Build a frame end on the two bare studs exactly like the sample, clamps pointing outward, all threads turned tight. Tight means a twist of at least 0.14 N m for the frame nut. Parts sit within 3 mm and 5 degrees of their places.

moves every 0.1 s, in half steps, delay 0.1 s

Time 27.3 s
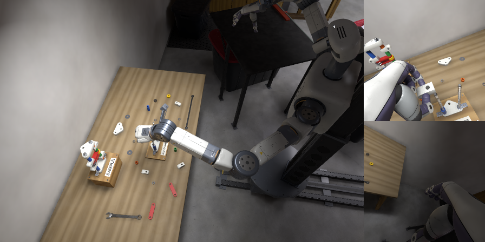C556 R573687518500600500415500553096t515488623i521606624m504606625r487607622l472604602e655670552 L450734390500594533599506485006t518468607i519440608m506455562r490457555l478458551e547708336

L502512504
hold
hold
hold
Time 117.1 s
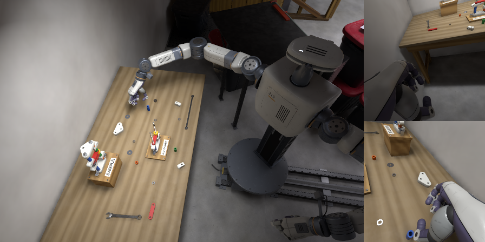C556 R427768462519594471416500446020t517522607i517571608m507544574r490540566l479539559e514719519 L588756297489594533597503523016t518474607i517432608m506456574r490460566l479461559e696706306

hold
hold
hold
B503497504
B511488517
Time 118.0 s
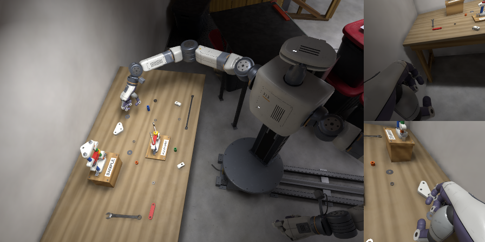C556 R412768447522594472421500438020t517522607i517571608m507544574r490540566l479539559e491720509 L587756297486594532595503531016t518474607i517432608m506456574r490460566l479461559e694706316

hold
hold
hold
R498502500
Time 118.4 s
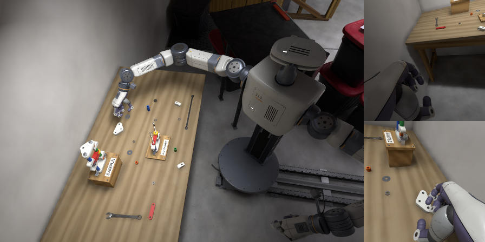C556 R409768443523594473423500436020t517522607i517571608m507544574r490540566l479539559e489719508 L588756297486594532594503533016t518474607i517432608m506456574r490460566l479461559e694706317

hold
hold
hold
hold
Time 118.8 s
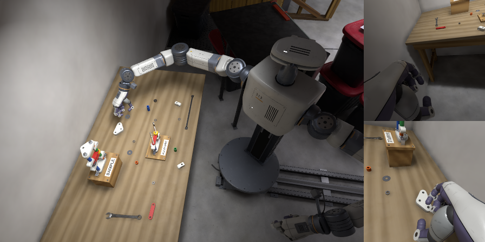C556 R409768443523594473423501436020t517522607i517571608m507544574r490540566l479539559e489719508 L587756297486594532594503533016t518474607i517432608m506456574r490460566l479461559e694706317

hold
hold
R492502510
R486504522
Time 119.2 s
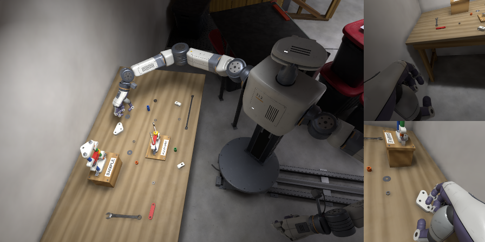C556 R409768443523594473423500436020t517522607i517571608m507544574r490540566l479539559e489719508 L587756297486594532594503533016t518474607i517432608m506456574r490460566l479461559e694706317

R475508540
R469516553500498502500
R463524559
R467532553502498502500
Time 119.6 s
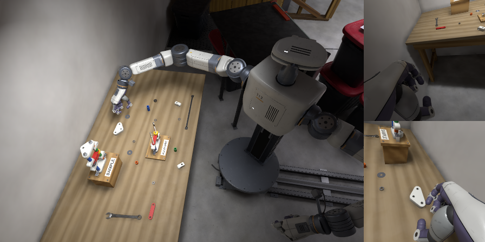C556 R405770450522594473423500436020t517522607i517571608m507544574r490540566l479539559e488721506 L588756297486594532594503533016t518474607i517432608m506456574r490460566l479461559e694706317

R481538532
R494542510
R502534498
R502520498
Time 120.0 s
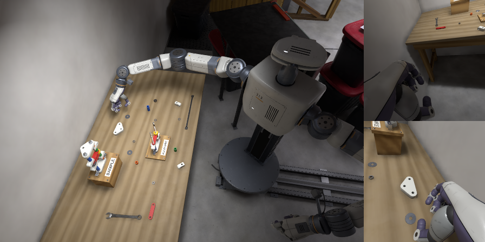C556 R400778457522594474424500435020t517522607i517571608m507544574r490540566l479539559e486725502 L587756297486594532594503533016t518474607i517432608m506456574r490460566l479461559e694706317

R502508500500500500500
hold
hold
R504510494
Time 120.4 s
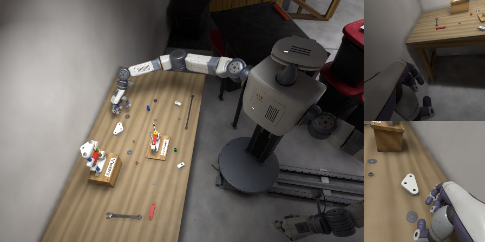C556 R401780457522594474424500435020t517522607i517571608m507544574r490540566l479539559e486725502 L587756297486594532594503533016t518474607i517432608m506456574r490460566l479461559e694706317

R510520490
R514534486
R516542486
R512546488
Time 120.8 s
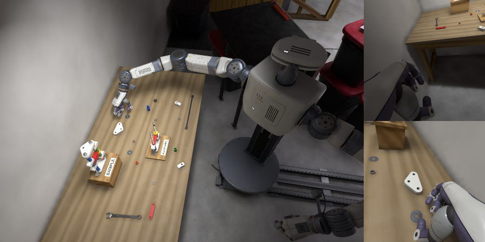C556 R403786454522594474424500435020t517522607i517571608m507544574r490540566l479539559e487727503 L587756297486594532594503533016t518474607i517432608m506456574r490460566l479461559e694706317

R508540492
R504526496
R502514498
hold
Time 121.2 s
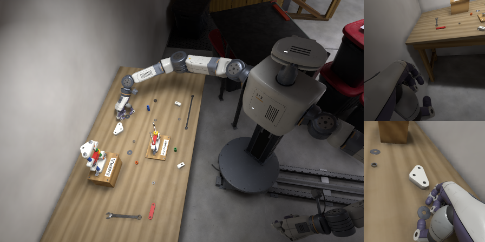C556 R404792453522594474424500435020t517522607i517571608m507544574r490540566l479539559e488729502 L587756297486594532594503533016t518474607i517432608m506456574r490460566l479461559e694706317

R500502498
hold
hold
R500502500t499501500
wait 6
Rt501505500i501495500
hold
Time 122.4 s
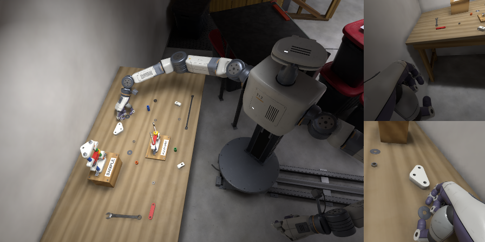C556 R404792453522594474424500435019t517523606i517570608m507544574r490540566l479539559e487730502 L588756297486594532594503533016t518474607i517432608m506456574r490460566l479461559e694706317

Ri501495500
Ri500495500
Rt499499499i500498499
Rm500500497r500501498l500501498
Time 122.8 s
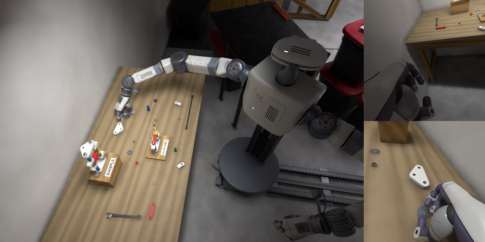C556 R404792453522594474424500435014t518526607i517566608m507544574r490540566l479539559e487730502 L588756297486594532594503533016t518474607i517432608m506456574r490460566l479461559e694706317

Rt500502499i501497499r500500497l501501498
R500502500m500500497l501501498
Rm500500497r500500497l500501498
Ri500497499
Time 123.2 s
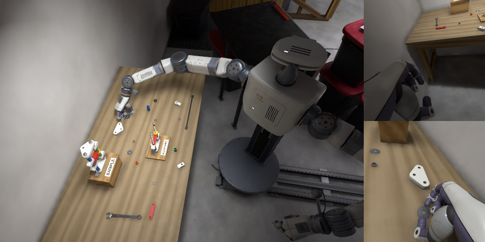C556 R404792453522594474424500435014t518526606i518566608m507544571r490540563l479540557e487730502 L588756297486594532594503533016t518474607i517432608m506456574r490460566l479461559e694706317

Rr500501498
R500500500
R500494500
R500488500
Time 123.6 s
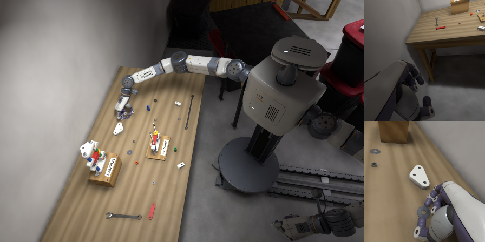C556 R404792453522594474424500435014t518526607i517566608m507544569r490541561l478540556e488729502 L587756297486594532594503533016t518474607i517432608m506456574r490460566l479461559e694706317

R500480500
R500478498
R504480494500498500500
R510484488500494500500
